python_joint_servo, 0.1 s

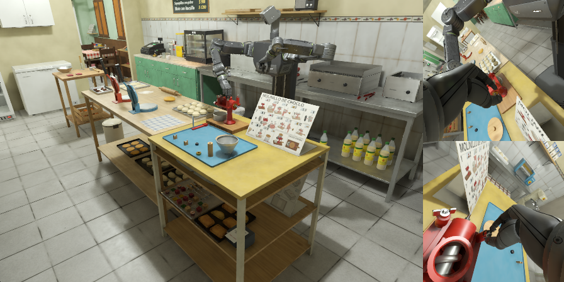R joints 103 18 -122 84 128 -31 -34, 538 30 234, 0 -1 -100, 22 98 -1, 6, tips 12 26 104, 13 53 105, 5 37 63, -8 34 56, -18 33 50. L joints 119 73 -103 120 132 -73 -48, 376 209 402, 0 0 -100, 5 100 0, 7, tips 12 -26 104, 13 -53 105, 5 -37 62, -8 -34 55, -18 -33 50. Torso joints 897. Base. Camera 1771 1399 765, -56 -71 -42, -78 63 -3
right.servo_j([1.801, 0.311, -2.128, 1.469, 2.243, -0.543, -0.591])
right.gripper.move(0.006)
right.move_thumb(0.012, 0.026, 0.104)
right.move_index(0.013, 0.053, 0.105)
right.move_middle(0.005, 0.037, 0.063)
right.move_ring(-0.008, 0.034, 0.056)
right.move_little(-0.018, 0.033, 0.050)
left.servo_j([2.084, 1.274, -1.803, 2.097, 2.296, -1.267, -0.833])
left.gripper.move(0.007)
left.move_thumb(0.012, -0.026, 0.104)
left.move_index(0.013, -0.053, 0.105)
left.move_middle(0.005, -0.037, 0.062)
left.move_ring(-0.008, -0.034, 0.055)
left.move_little(-0.018, -0.033, 0.050)
torso.move(0.897)
base.move(0.000, 0.000, 0.000)

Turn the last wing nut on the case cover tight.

right.servo_j([1.998, 0.195, -2.399, 1.597, 2.162, -0.248, -0.091])
right.gripper.move(0.002)
right.move_thumb(0.013, 0.031, 0.103)
right.move_index(0.013, 0.050, 0.104)
right.move_little(-0.018, 0.032, 0.050)
left.servo_j([2.083, 1.274, -1.804, 2.096, 2.295, -1.266, -0.834])
left.move_thumb(0.012, -0.025, 0.104)
left.move_index(0.012, -0.053, 0.105)
left.move_middle(0.005, -0.036, 0.062)
left.move_little(-0.018, -0.033, 0.049)
